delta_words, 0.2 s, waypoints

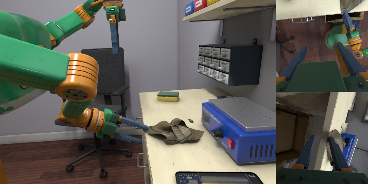R -7 287 534, 84 47 26, 45 -88 13, 38. L -78 27 671, 0 100 0, 3 0 -100, 80. Camera 1017, -2 26 96, 100 6 0

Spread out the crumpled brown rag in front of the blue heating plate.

R left 4 down 1 near 4 tipright 2 close 2 L right 2 down 1 tipaway 0
